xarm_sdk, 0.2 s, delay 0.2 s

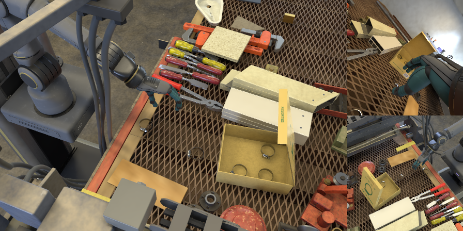R 494 -1 141, 23 0 -97, 97 11 23, 56, tips 13 5 104, 18 73 106, 3 74 105. Camera 713 -517 846, -21 56 -80, 94 35 0
arm.set_servo_cartesian([493.8, -1.0, 141.3, 166.9, 1.5, 96.0])
arm.set_gripper_position(588)
arm.move_thumb(12.7, 5.2, 104.4)
arm.move_index(17.8, 73.4, 105.5)
arm.move_middle(3.5, 73.7, 105.4)

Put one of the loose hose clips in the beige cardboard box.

arm.set_servo_cartesian([422.4, -0.4, 61.7, 179.5, 0.1, 92.8])
arm.set_gripper_position(587)
arm.move_thumb(12.6, 5.4, 104.4)
arm.move_index(17.7, 73.7, 105.7)
arm.move_middle(3.5, 74.1, 105.4)
